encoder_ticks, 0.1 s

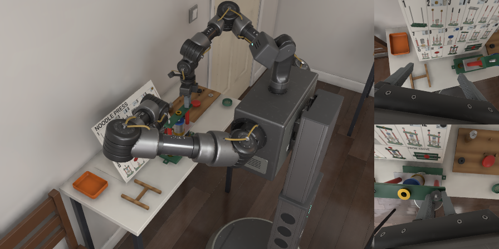R joints 114 13 -113 107 -67 17 -14, 487 -99 229, 0 1 -100, 29 -96 0, 25. L joints 115 46 -111 136 -64 -16 -25, 486 233 252, 45 -19 -87, -38 -92 0, 110. Torso joints 744. Base. Camera -260 1092 1322, 40 -64 -66, -85 -53 -1
3342,2197,767,3269,1288,2241,1891,25,3358,2571,786,3599,1322,1862,1765,110,744,0,0,2048

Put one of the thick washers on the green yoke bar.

3339,2197,766,3269,1289,2238,1891,40,3358,2570,786,3598,1322,1862,1764,110,744,0,0,2048
